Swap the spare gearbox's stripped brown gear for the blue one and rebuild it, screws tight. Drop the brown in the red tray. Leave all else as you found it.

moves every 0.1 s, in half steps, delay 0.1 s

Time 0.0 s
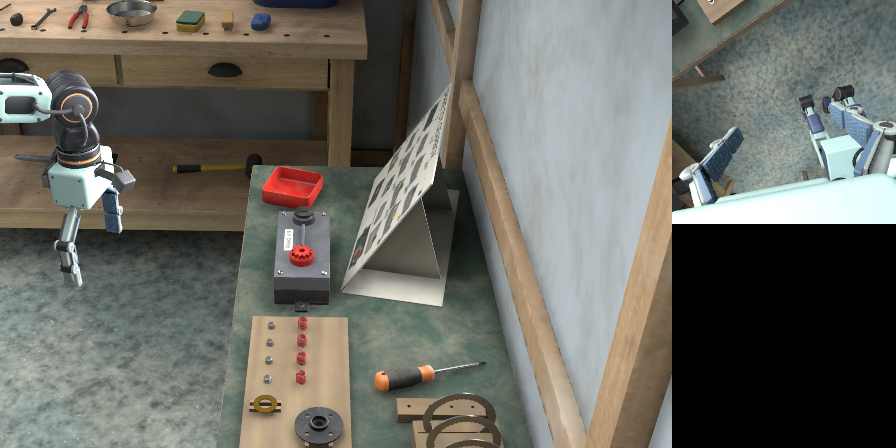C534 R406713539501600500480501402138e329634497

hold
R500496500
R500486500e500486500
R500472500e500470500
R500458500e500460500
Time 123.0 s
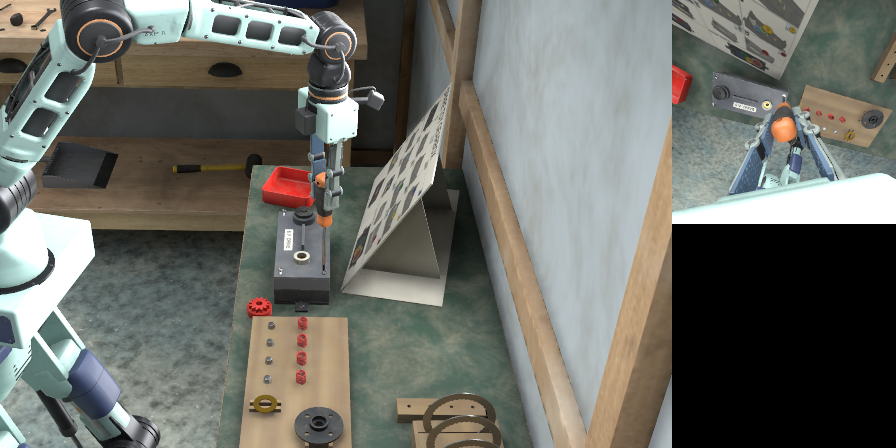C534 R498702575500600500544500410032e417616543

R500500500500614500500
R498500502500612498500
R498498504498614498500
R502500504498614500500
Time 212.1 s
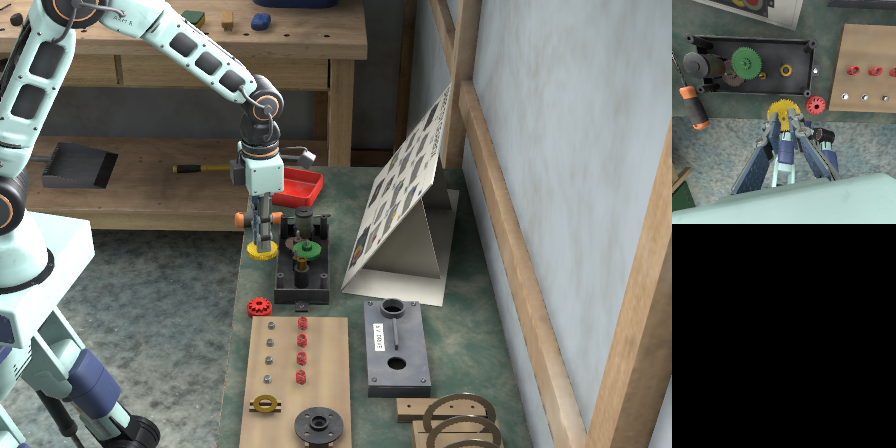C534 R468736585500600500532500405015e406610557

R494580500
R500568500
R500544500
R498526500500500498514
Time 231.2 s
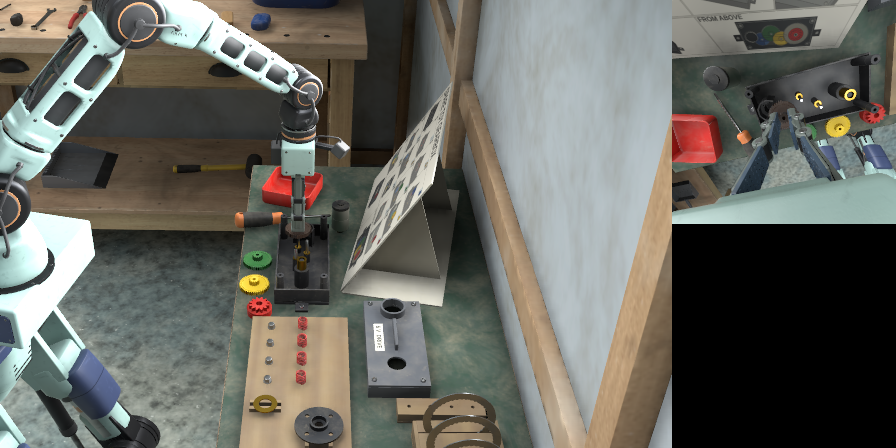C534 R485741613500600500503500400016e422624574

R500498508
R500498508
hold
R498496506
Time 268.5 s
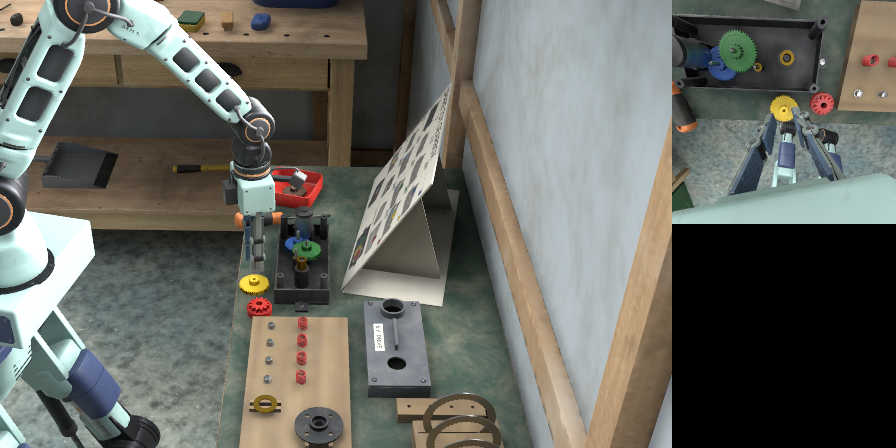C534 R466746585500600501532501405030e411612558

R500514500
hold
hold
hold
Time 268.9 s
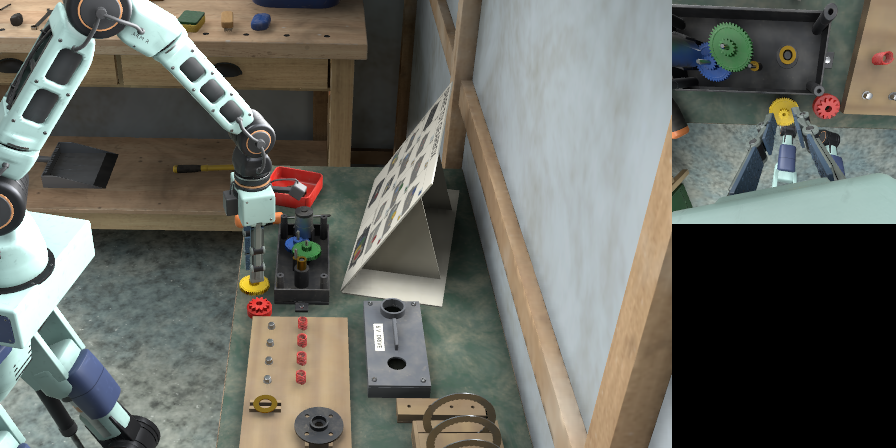C534 R466750585500600500532500405030e414614559

hold
R500512500
R500522500
R500524500
R500520500
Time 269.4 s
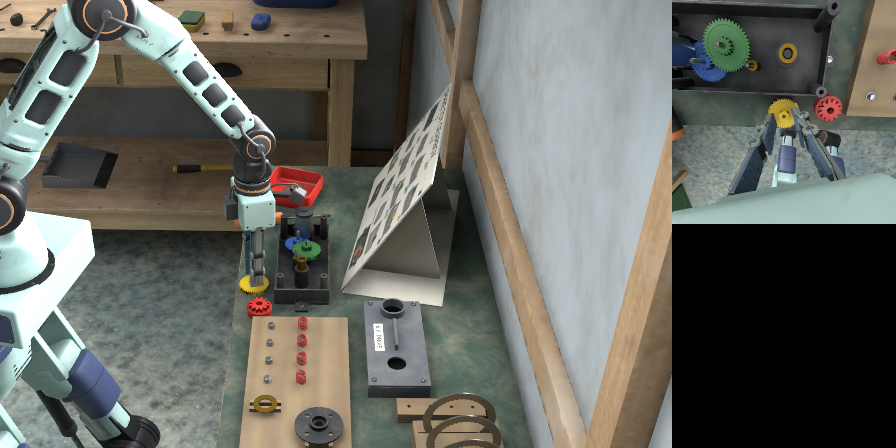C534 R466753585500600500532500405030e415615560

R500512500
hold
hold
R500500500500498500470
hold
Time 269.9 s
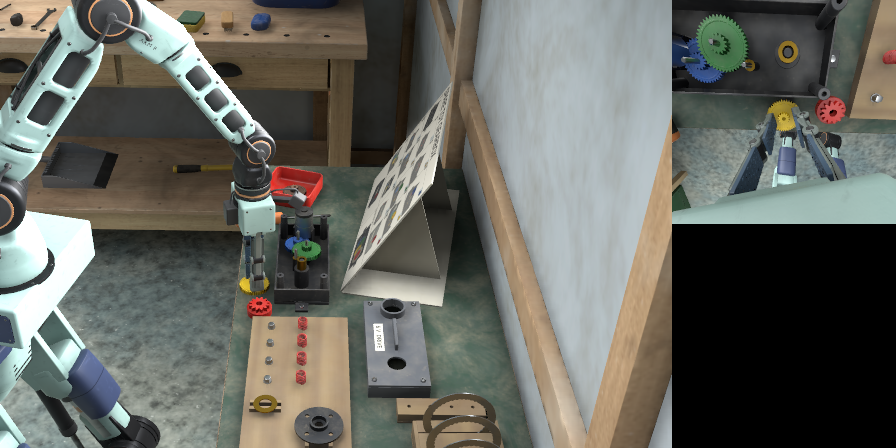C534 R466755585500600500532500405030e417617561

R500500500500500500500
hold
hold
hold
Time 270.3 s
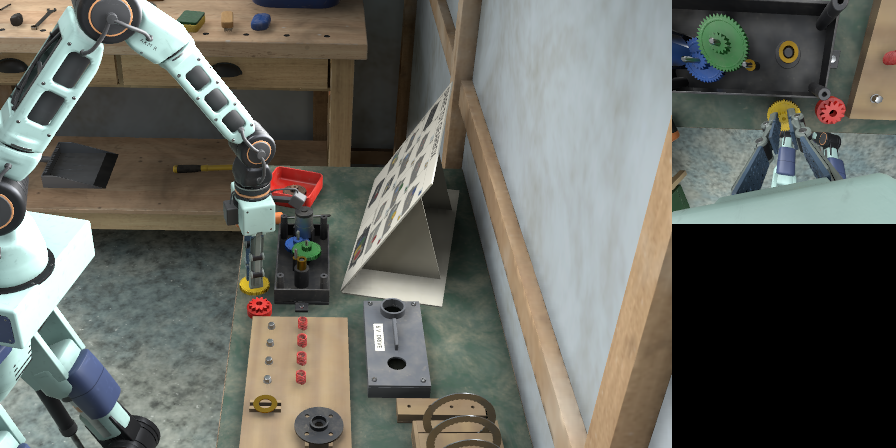C534 R466755585500600500532500405015e417617561

hold
hold
R500488500
R500472500
R500446500
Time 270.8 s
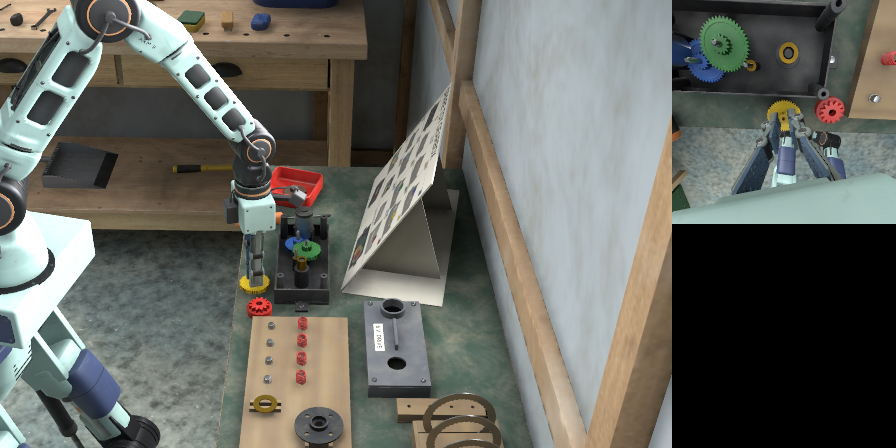C534 R466754585500600500532500405015e416616560

R502426500
R508424504500504500500
R519438511500508500500
R539456524498518502500
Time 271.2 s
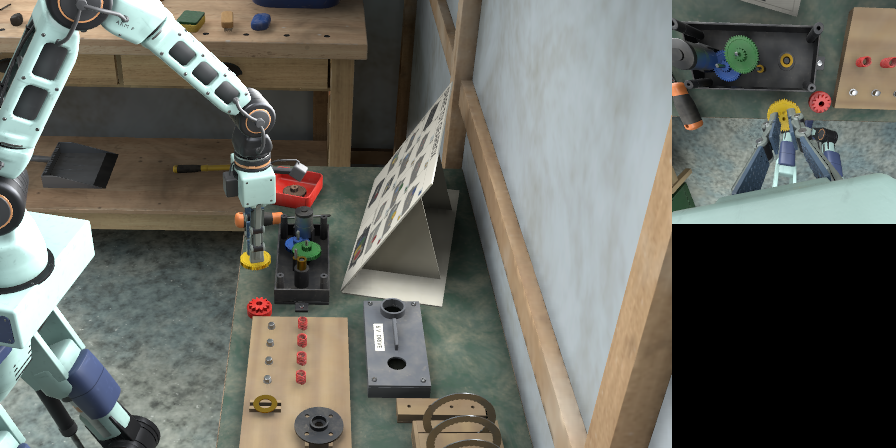C534 R467739586501600501530500405015e408611558

R558474535498528502500
R568488539500530500500
R564496537500528498500
R547510528500522498500
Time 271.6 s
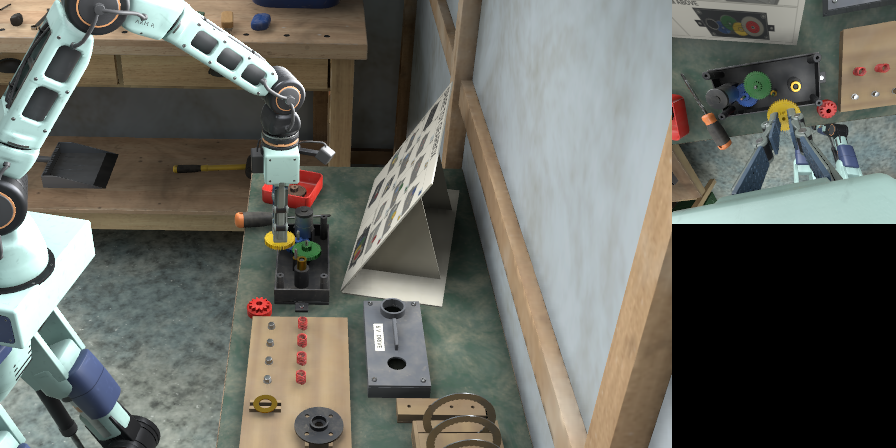C534 R479733593499600500511500401015e412614561

R529526517500514498500
R514528507
R502520502
R498510500
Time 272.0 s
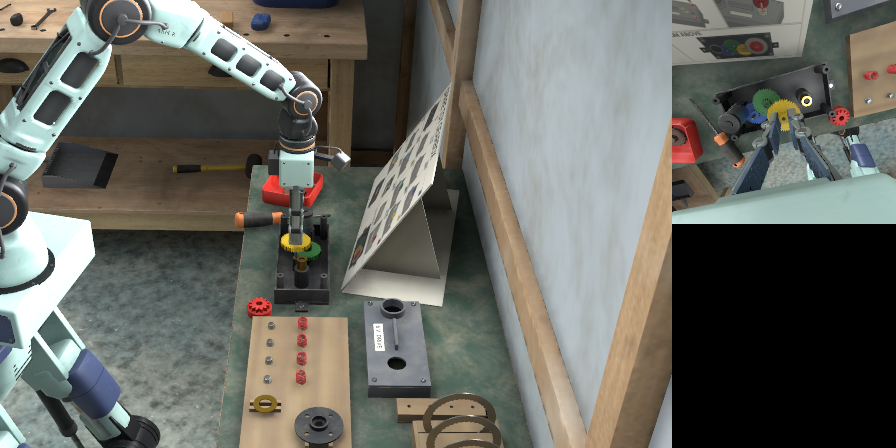C534 R485738597500600500502500400015e419619565

hold
R500502500
hold
hold
hold
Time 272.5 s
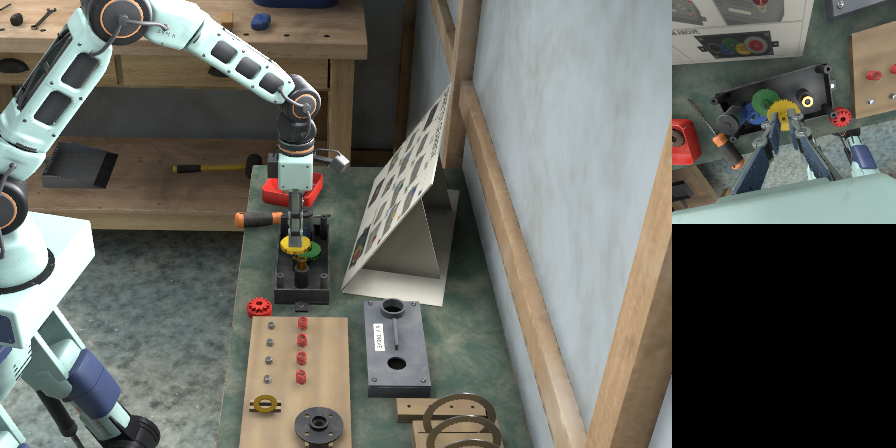C534 R485739597500600500502500400015e419619565

hold
R502504500
R502508500
R500512500
R500512500
R500512500
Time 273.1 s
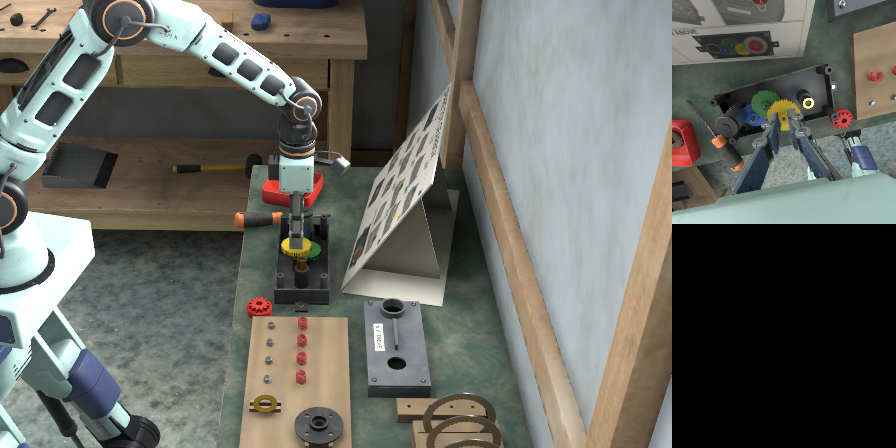C534 R485741597500600500502500400015e420620566

R500510500
R500510500
R500510500
R500512500
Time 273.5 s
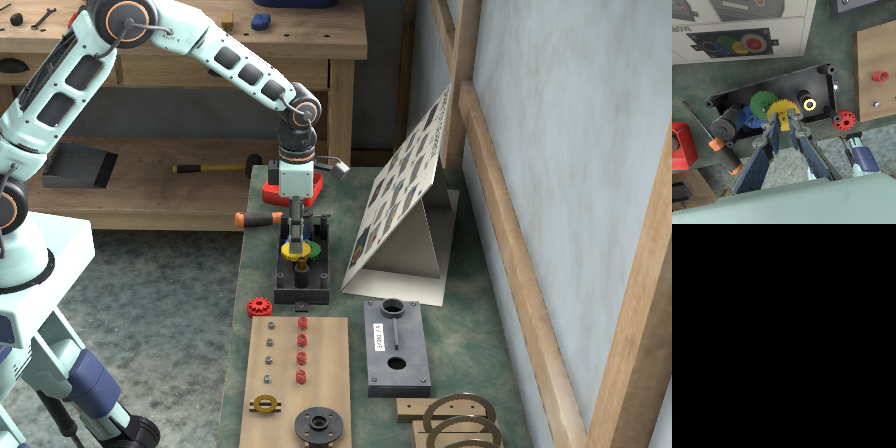C534 R485743597500600500502500400015e421621566

R500512500
R500512500
R500510500
R500510500
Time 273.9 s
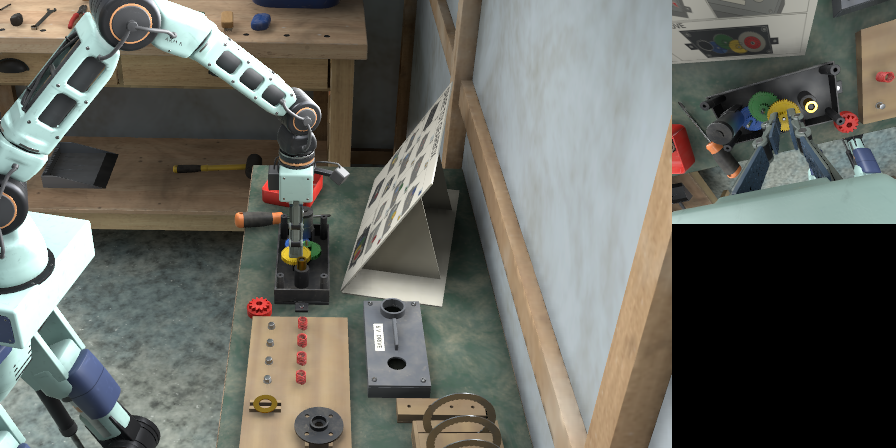C534 R485746597500600500502500400015e422622567

R500500500
hold
hold
hold
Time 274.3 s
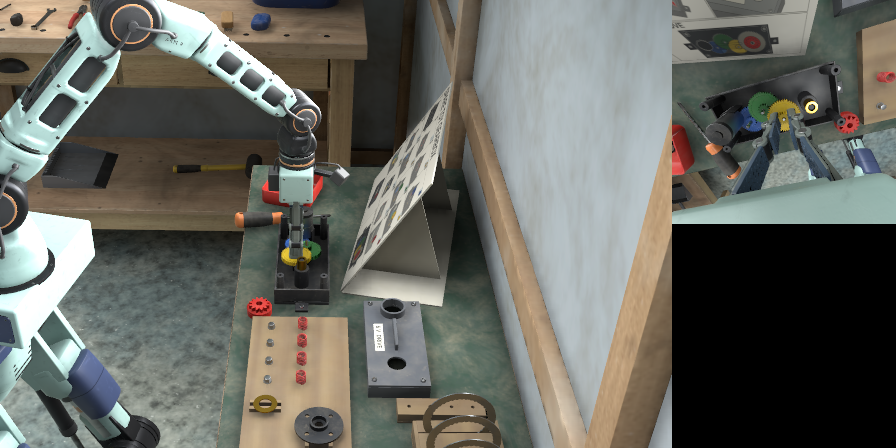C534 R485746597500600500502500400015e422622567

hold
hold
R500500500500500500515
hold
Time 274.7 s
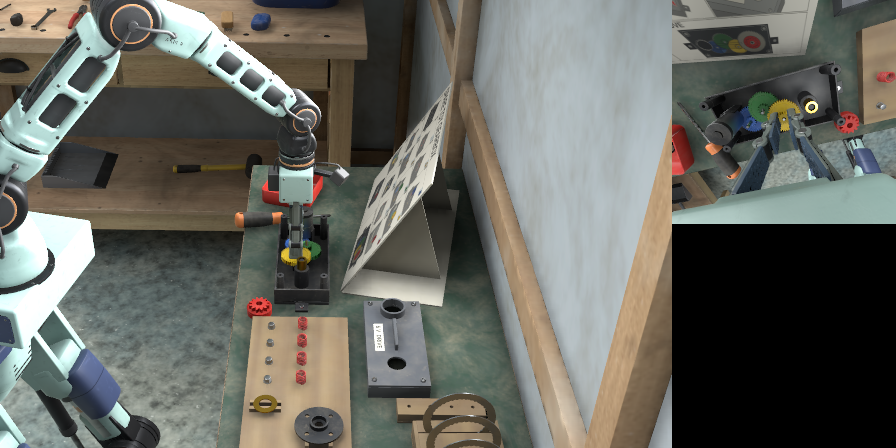C534 R485746597500600500502500400015e422622567

hold
hold
hold
hold
hold
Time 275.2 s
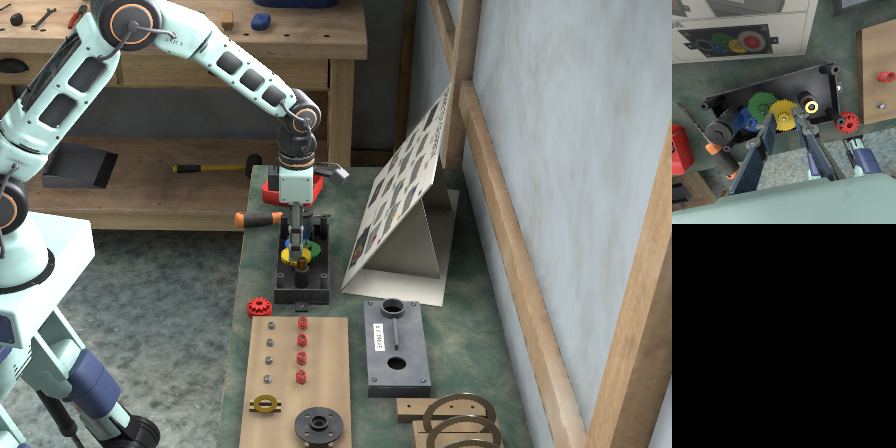C534 R485746597500600500502500400030e422622567

hold
R500486500
R500470496500500500512
R499460484
R498462468
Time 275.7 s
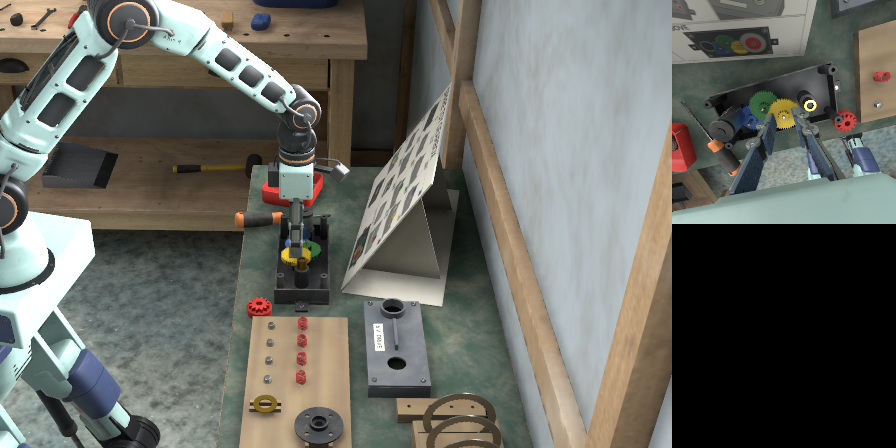C534 R485743597500600500502500400031e421621566

R497478438
R498494412
R497504392
R494506384
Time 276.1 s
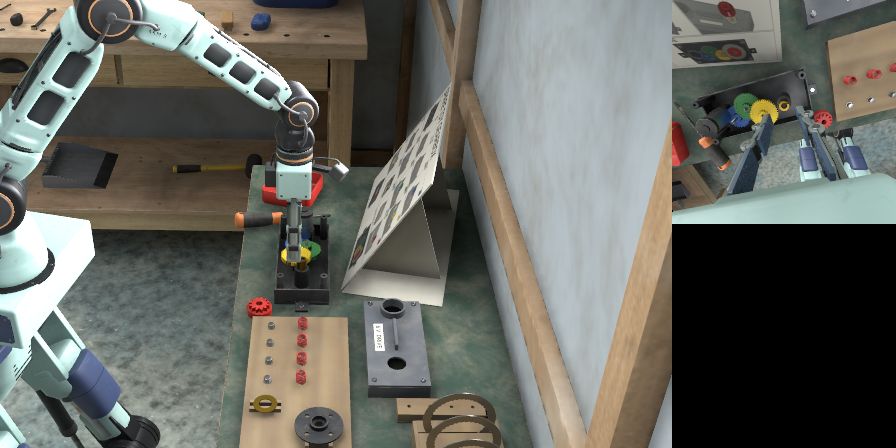C534 R485738584501600500503500400042e417616559

R492506380
R494506380
R494506380500500502500
R494506380
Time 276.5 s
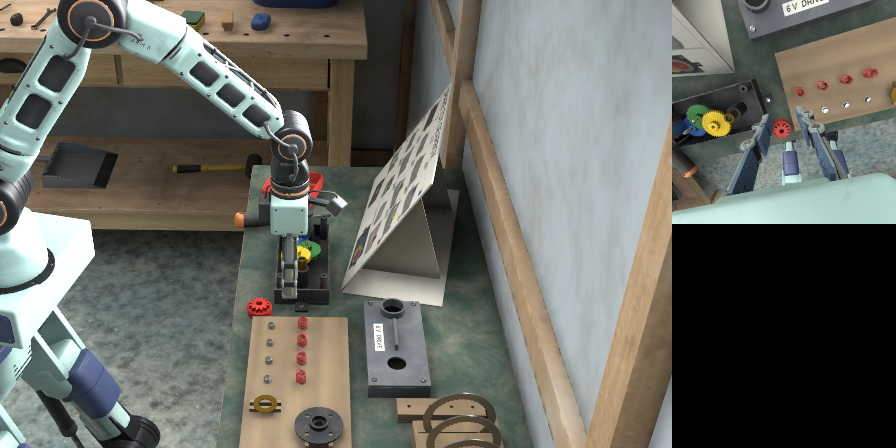C534 R484739558500600500502500400042e415614549

R496506380
R496508382
R496508380
R494506382
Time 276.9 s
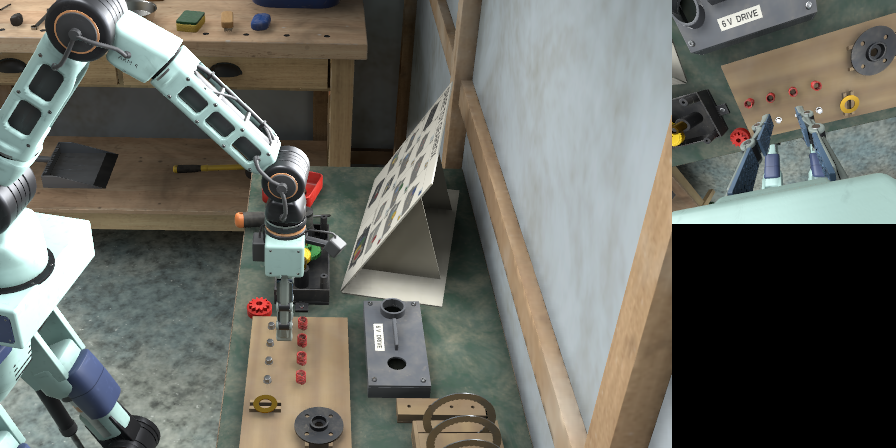C534 R483740532500600500503500400042e416615539

R494506382
R494506382
R494506382500502500500
R496506382
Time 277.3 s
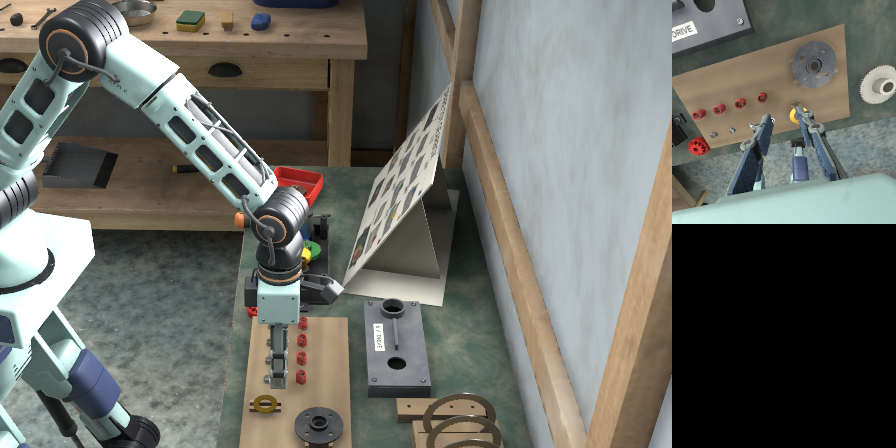C534 R483742505499600500503500400042e417618528

R496506380
R496508380
R494506386
R495508396
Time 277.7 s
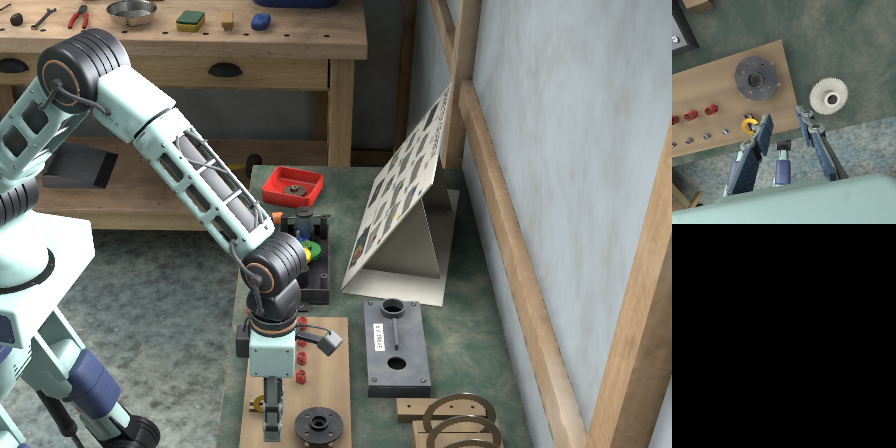C534 R482743479499600501502501400042e419624515

R496510416
R499514440
R500518468
R500518490
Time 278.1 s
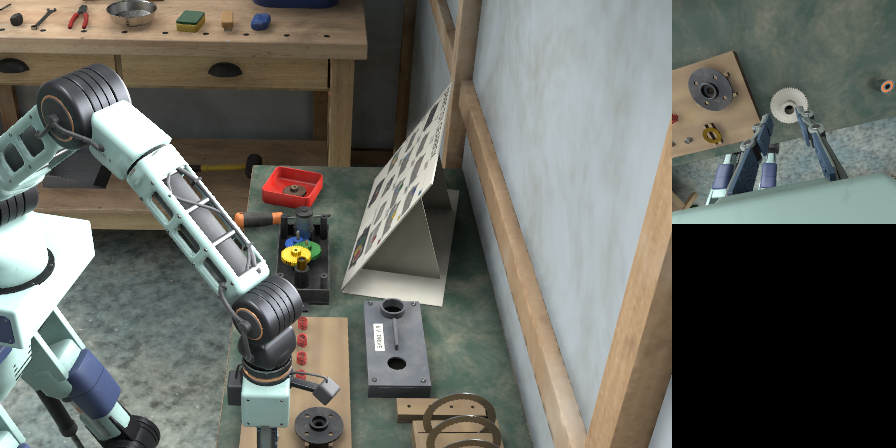C534 R482745461499600501502501400042e421631506

R500512500
hold
hold
hold
